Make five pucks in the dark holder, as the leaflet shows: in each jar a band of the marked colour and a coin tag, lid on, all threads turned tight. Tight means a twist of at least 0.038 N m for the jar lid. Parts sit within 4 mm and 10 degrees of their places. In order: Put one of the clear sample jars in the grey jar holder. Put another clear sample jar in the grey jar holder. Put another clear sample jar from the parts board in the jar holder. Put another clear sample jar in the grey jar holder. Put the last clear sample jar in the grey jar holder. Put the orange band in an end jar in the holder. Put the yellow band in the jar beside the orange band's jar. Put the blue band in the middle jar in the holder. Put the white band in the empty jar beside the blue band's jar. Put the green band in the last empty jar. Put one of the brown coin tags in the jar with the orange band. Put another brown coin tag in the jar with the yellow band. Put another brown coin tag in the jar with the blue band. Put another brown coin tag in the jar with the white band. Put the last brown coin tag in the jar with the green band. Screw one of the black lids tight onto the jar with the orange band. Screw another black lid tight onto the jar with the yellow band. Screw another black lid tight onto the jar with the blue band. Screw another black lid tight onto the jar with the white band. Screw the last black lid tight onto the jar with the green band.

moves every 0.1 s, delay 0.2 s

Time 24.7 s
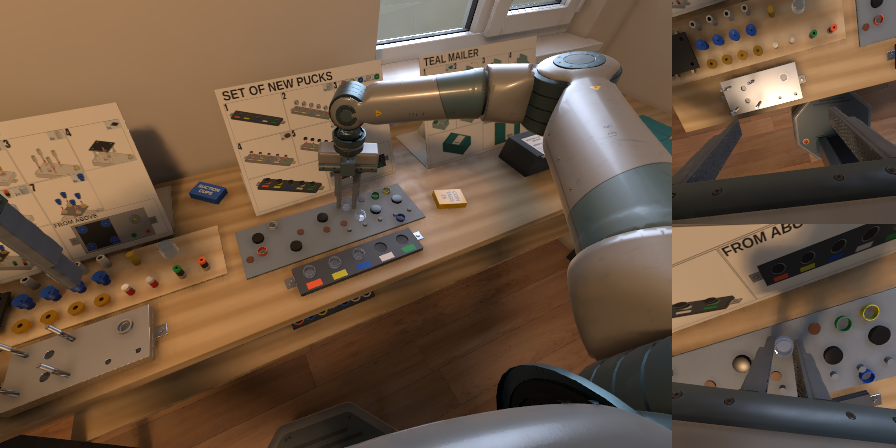C550 R502637376500600500600500497027e582552352 L402579283500600500595500531128e337533232

R516472473e523484492
R524479459e530486489
R530488449e536491486
R533496443499500500500e538497484
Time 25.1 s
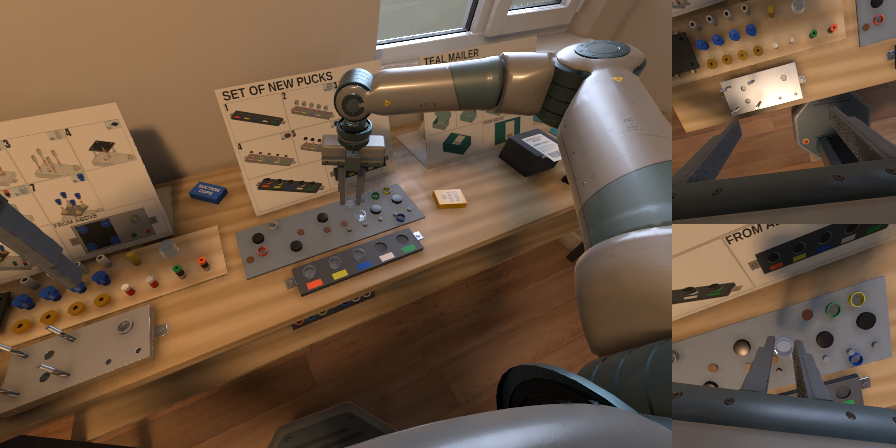C550 R506629371500600501600500497027e586548351 L402580283500600500595500531128e337533232

R533501443e538500483
R530507448
R526514456
R517519470
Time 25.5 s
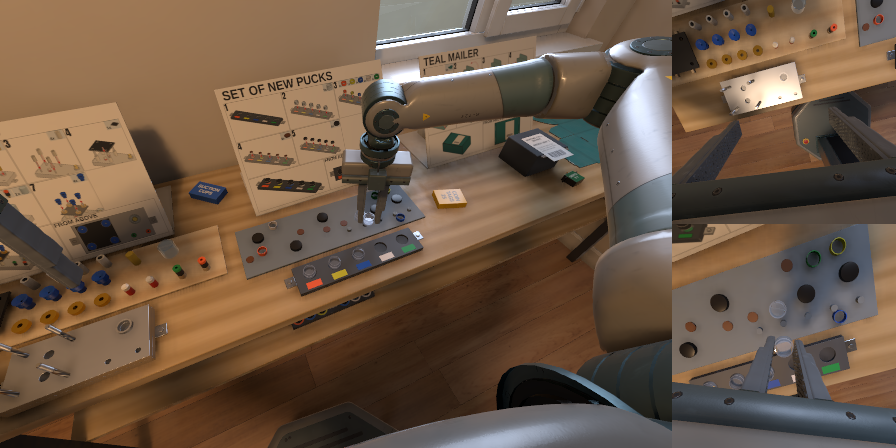C550 R515627356500600501600500497027e599545346 L402579283500600500595500531128e337533233

R510519483
R504514493
hold
hold
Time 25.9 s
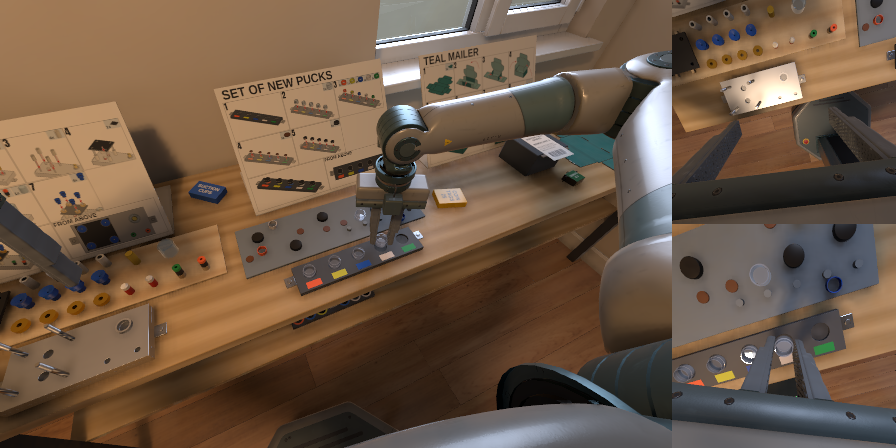C550 R522632344500600500600500497027e605548343 L402579283500600500595500531128e337533233

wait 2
R500500499
R500502499
R500503499
R501504499
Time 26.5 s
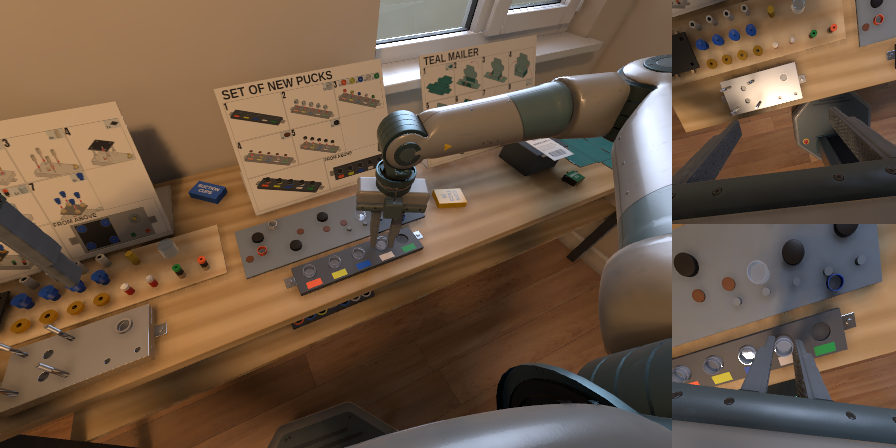C550 R522634344500600500600500497027e605549342 L402579283500600500595500531128e337533233

hold
hold
hold
hold
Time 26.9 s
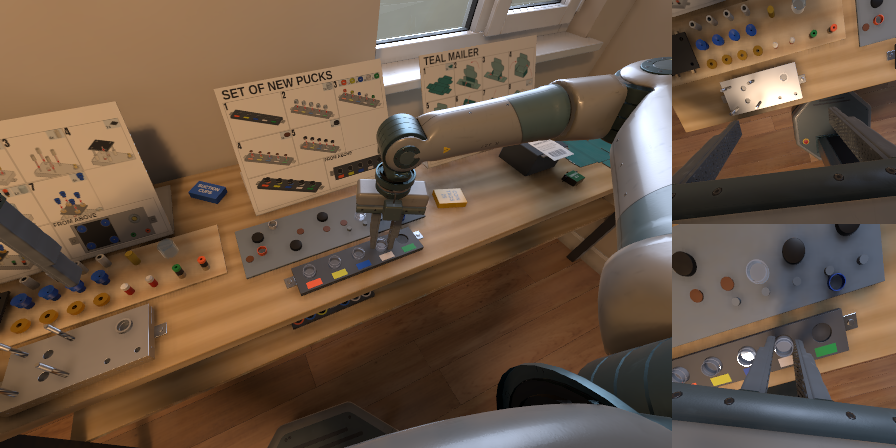C550 R522635344500600500600500497027e605550343 L402579283500600500595500531128e337533233

R500501499
R500503499
hold
R501502499500500500510
R501500499500500500508
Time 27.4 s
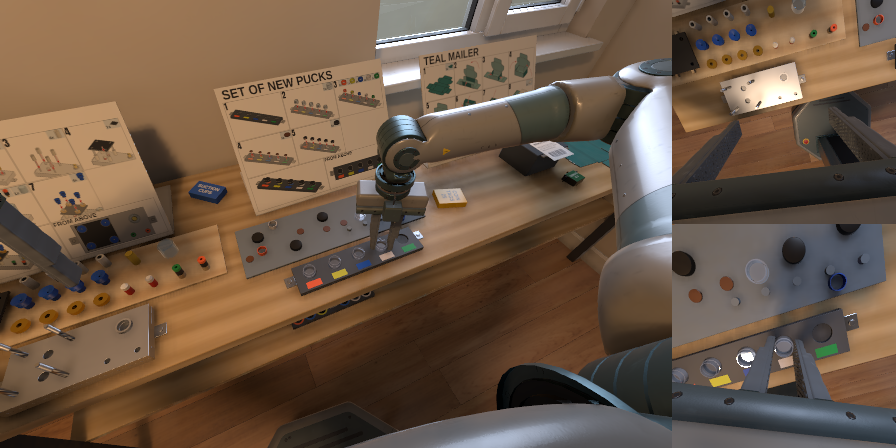C550 R522636344500600500600500497027e605551343 L402579283500600500595500531128e337533233

hold
R500499500
hold
hold
hold
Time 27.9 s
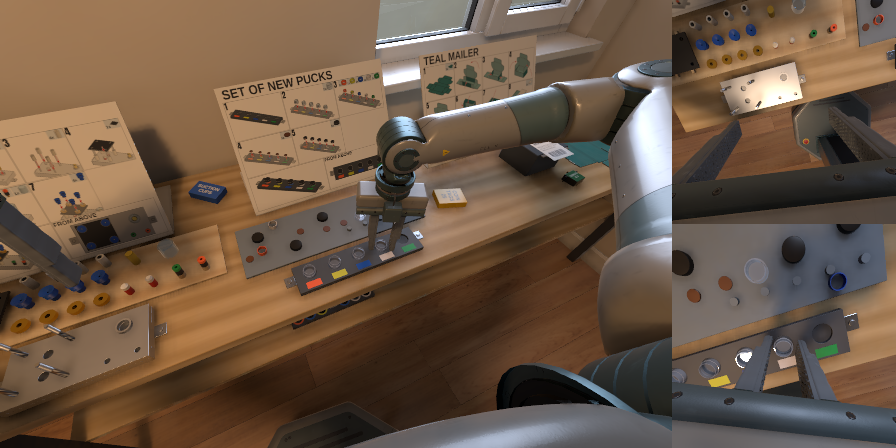C550 R522636344500600500600500497035e605551343 L402579283500600500595500531128e337533233

R500491499
R500483501
R495477511
R489477524500500500503e488486506
R482483538e481488510
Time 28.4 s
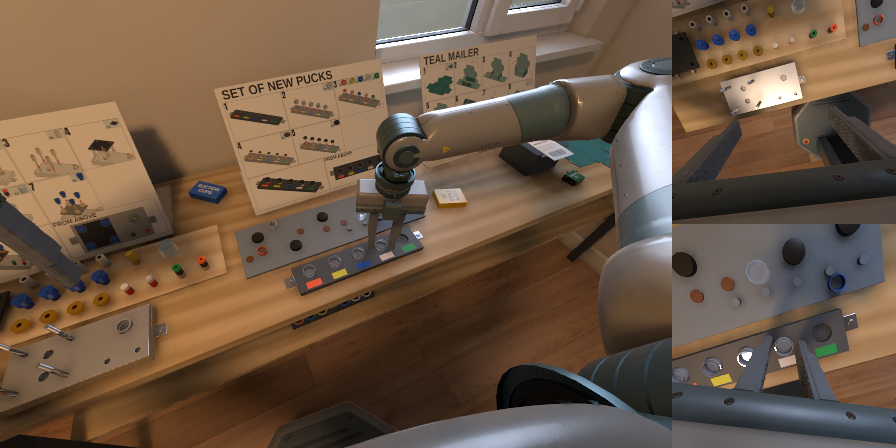C550 R522634344500600500600500497035e605550342 L402579283500600500595500531128e337533233

R478491547e475495513
R479498547e473498513
R481502541501500500500
R487507529
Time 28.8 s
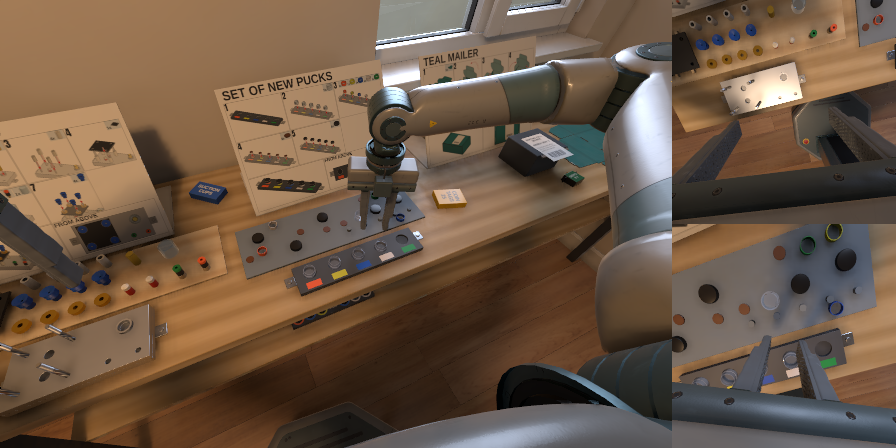C550 R518629353500600499600500497038e600547345 L402579283500600500595500531128e337533233

R492510518
R497508508
R499505503
hold
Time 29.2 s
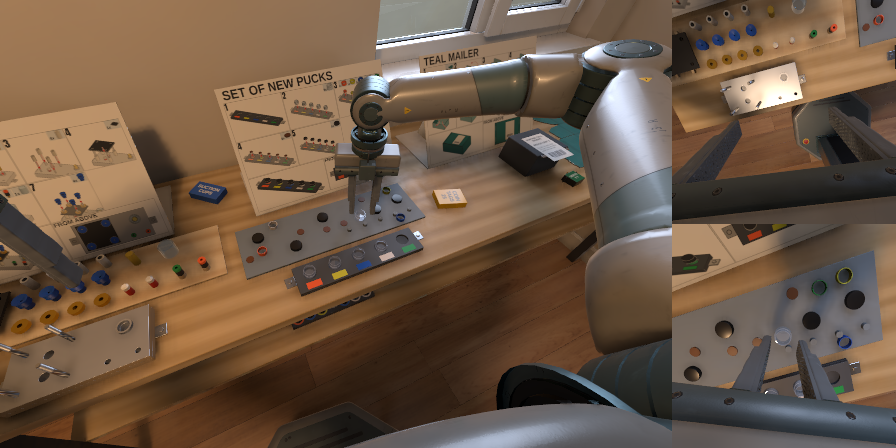C550 R512630365500600499600500497038e593547348 L402579283500600500595500531128e337533233

hold
hold
R501504499
R501509499
